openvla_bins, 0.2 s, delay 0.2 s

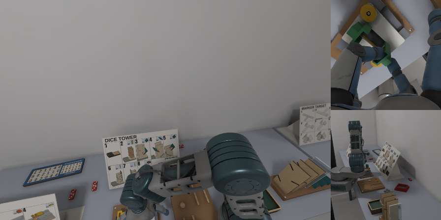R -91 454 520, 0 82 57, 19 56 -80, 10, tips 0 -15 156, 98 0 156, 0 14 157, -108 0 151. Base. Camera 778, 0 -81 -58

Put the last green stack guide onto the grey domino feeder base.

128 129 129 128 128 128 0 128 128 128 128 128 128 128 128 128 128 128 128 128 128 128
